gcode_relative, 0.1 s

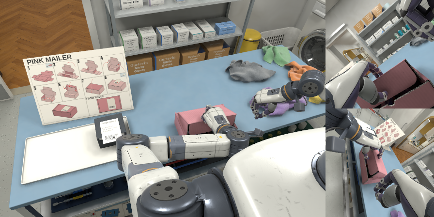R 461 -235 155, 0 0 -100, 61 79 0, 0, tips 15 39 122, 25 50 126, 5 50 125, -10 41 58, -21 40 52. L 498 -58 121, 52 2 -86, -86 -4 -52, 46, tips 15 -16 124, 24 -77 126, 7 -77 125, -10 -40 66, -21 -39 59. Base. Camera -34 267 833, 66 -15 -74, -21 -98 1

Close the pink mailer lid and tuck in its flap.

T1 M100 (thumb) 0.5 4.4 -0.9
T1 M100 (index) -0.8 -1.7 -1.3
T1 M100 (middle) 0.0 -1.6 -1.4
T1 M100 (ring) 0.0 -0.5 1.2
T2 G91 G1 X-1.4 Y0.1 Z-2.3 A0.3 B0.9 C-0.1 S42.9
T2 M100 (middle) -1.0 0.5 0.0
